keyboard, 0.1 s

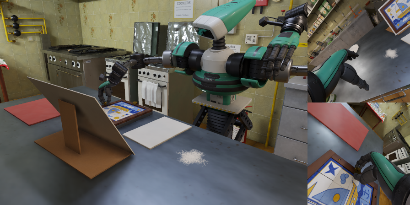R -265 418 1185, -2 100 1, -79 -3 62, 17, tips 15 30 124, 23 62 125, 6 63 126, -10 43 56, -22 42 51. L 375 161 726, -11 99 -11, 68 16 72, 96, tips 15 12 123, 21 -106 124, 4 -106 125, -13 -107 122, -28 -104 102. Base. Camera 468, 0 34 94, 100 1 0

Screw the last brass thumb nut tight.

R> q1 x14 thumb -1 -9 3 index 1 4 1 middle 0 6 2
